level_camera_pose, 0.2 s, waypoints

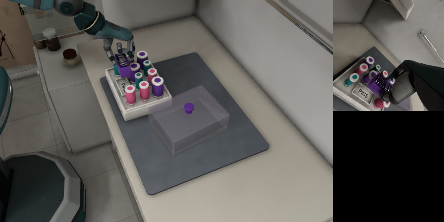R -128 598 721, 3 99 -10, 96 0 29, 16, tips 15 26 124, 15 69 125, 7 44 63. Base. Camera 773, 1 76 65, 100 -1 0
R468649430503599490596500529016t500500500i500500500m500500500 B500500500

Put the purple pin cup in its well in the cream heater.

R464651431502600490595500530000t501510498i501490498
